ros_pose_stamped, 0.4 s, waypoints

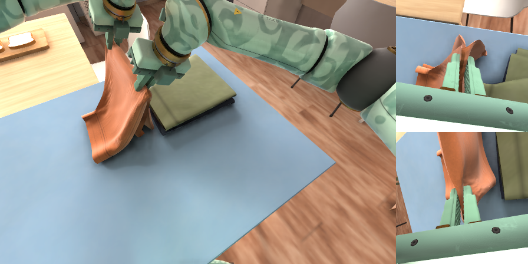R 529 132 172, 13 61 -78, 47 -73 -49, 7. L 697 241 178, 24 48 -84, 51 -80 -30, 9. Base. Head 0 55. Camera 186 0 474, 57 0 -82, 0 -100 0
right_pose: {position: {x: 0.5294, y: 0.1320, z: 0.1723}, orientation: {x: -0.920, y: -0.212, z: -0.138, w: 0.299}}
right_gripper: {position: 0.0071}
left_pose: {position: {x: 0.6968, y: 0.2415, z: 0.1780}, orientation: {x: -0.931, y: -0.235, z: -0.184, w: 0.209}}
left_gripper: {position: 0.0094}
base: {forward: 0.0000, left: 0.0000, turn_left: 0.000}
head: {pan: 0.000, tilt: 0.961}

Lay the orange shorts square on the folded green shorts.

right_pose: {position: {x: 0.5489, y: 0.0986, z: 0.1658}, orientation: {x: -0.912, y: -0.198, z: -0.129, w: 0.335}}
right_gripper: {position: 0.0060}
left_pose: {position: {x: 0.7177, y: 0.2083, z: 0.1719}, orientation: {x: -0.929, y: -0.230, z: -0.189, w: 0.219}}
left_gripper: {position: 0.0052}
base: {forward: 0.0000, left: -0.0001, turn_left: 0.000}
